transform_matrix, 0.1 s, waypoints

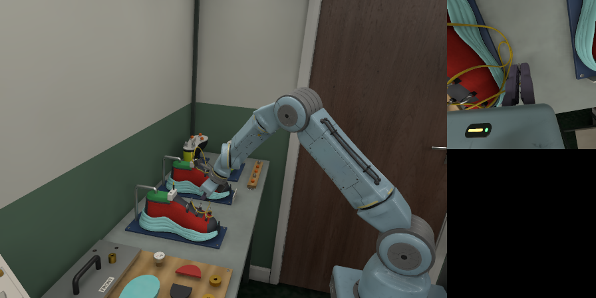R 626 -277 84, 45 -7 -89, -14 -99 1, 4. Camera 367 722 630, 19 -92 -33, -97 -22 7
matrix: 0.880 -0.140 0.453 0.626 -0.122 -0.990 -0.069 -0.277 0.458 0.005 -0.889 0.084; gripper: 0.004

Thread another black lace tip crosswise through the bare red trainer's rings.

matrix: 0.967 -0.112 0.229 0.614 -0.108 -0.994 -0.032 -0.309 0.231 0.007 -0.973 0.038; gripper: 0.000
